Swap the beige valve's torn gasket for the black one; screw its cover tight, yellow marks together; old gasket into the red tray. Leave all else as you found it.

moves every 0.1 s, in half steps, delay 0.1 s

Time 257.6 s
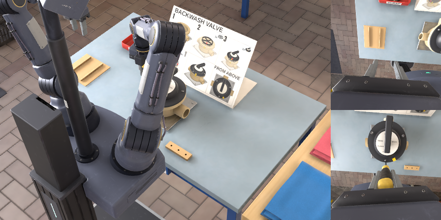C547 R467826597500600500580500440029e490730533 L398813652500600500577500436046e364728587

R500504500501626498500
R500504500501624498500
R500504500503624500500
R500504500501614498500
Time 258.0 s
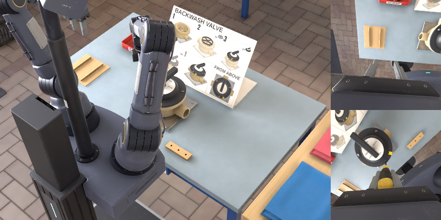C547 R467826598500600499502499400029e484728533 L398813652500600500577500436046e364728587

R501504498500574500500
hold
R500504497503506500500
R500504497
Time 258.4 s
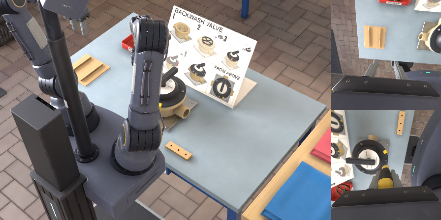C547 R467826598500600499450499413029e480727533 L398813652500600500577500436046e364728587

hold
R501502498
R501496498
R501488498500490500500
R500488497500450500500
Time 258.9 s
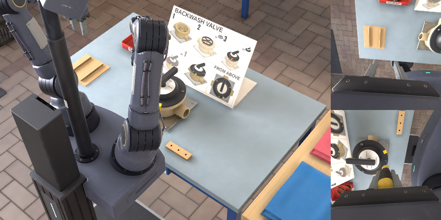C547 R467826598500600500449500414029e479727532 L398813652500600500577500436046e364728587

R499494494500406500500
R499498494500384500500
R501498496502378501500
R501498496500378500500
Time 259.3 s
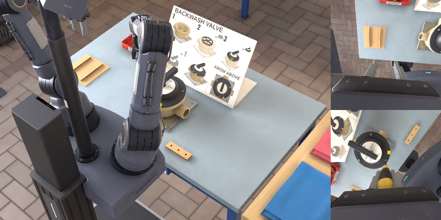C547 R467825598501600500493500400029e483727532 L398813652500600500577500436046e364728587

R501498496500380500500
R501498496500376500500
R502500497500378500500
R502500497500378500500e535514506
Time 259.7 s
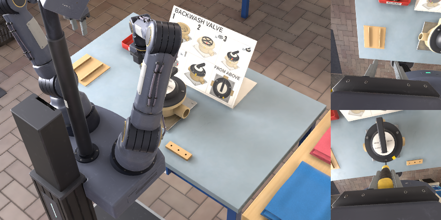C547 R467824598500600500580500440029e489729532 L398813652500600500577500436046e364728587

R502498497500378500500
R502498497500378500500
R501498498500378500500
R501500498500378500500
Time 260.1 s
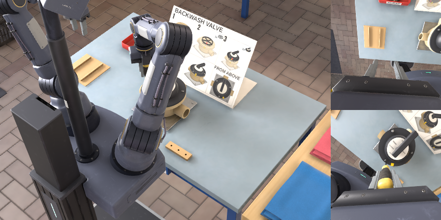C547 R467824598500600500597500525029e496732533 L398813652500600500577500436046e364728586

R501500498500378500500
R501498498500378500500
R500498500500378500500
R500498500500378500500
